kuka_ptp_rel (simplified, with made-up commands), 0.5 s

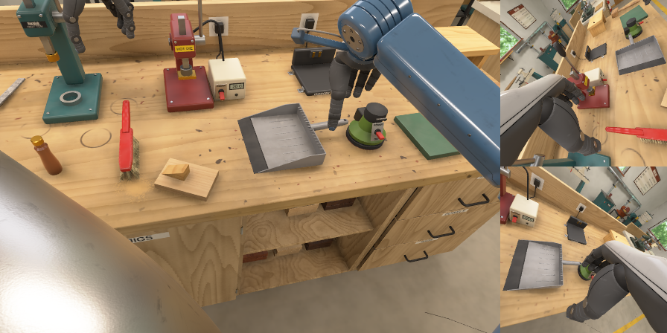R joints 75 31 -67 108 49 -89 53, 758 -48 259, 1 -6 -100, 97 23 0, 108, tips 21 2 177, 30 131 178, 6 131 178, -18 132 173, -39 136 151. L joints 10 65 17 117 72 -87 5, 608 540 296, 2 4 -100, -97 26 -1, 109, tips 22 -1 177, 30 -131 178, 6 -131 178, -18 -132 173, -39 -136 151. Torso joints 461. Camera 127 -165 706, 59 31 -75, 53 -85 6

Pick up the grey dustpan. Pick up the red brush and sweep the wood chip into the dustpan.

R: PTP_REL {A1 -0.71, A2 -5.64, A3 -3.56, A4 -17.24, A5 2.46, A6 16.39, A7 -23.58}
R: GRIP(69.6)
R: SET_thumb({thumb_x 0.0, thumb_y 16.5, thumb_z 0.0})
R: SET_index({index_x -0.1, index_y -16.7, index_z 0.0})
R: SET_middle({middle_x 0.1, middle_y -17.1, middle_z 0.0})
R: SET_ring({ring_x 0.1, ring_y -18.3, ring_z 0.0})
R: SET_little({little_x -0.4, little_y -14.7, little_z 2.6})
L: PTP_REL {A1 -9.93, A2 -5.90, A3 3.37, A4 0.69, A5 3.51, A6 4.54, A7 -22.47}
L: GRIP(69.2)
L: SET_thumb({thumb_x 0.0, thumb_y -16.6, thumb_z 0.0})
L: SET_index({index_x -0.1, index_y 17.7, index_z 0.0})
L: SET_middle({middle_x 0.1, middle_y 16.9, middle_z 0.0})
L: SET_ring({ring_x 0.1, ring_y 17.2, ring_z 0.0})
L: SET_little({little_x -0.4, little_y 14.8, little_z 2.6})
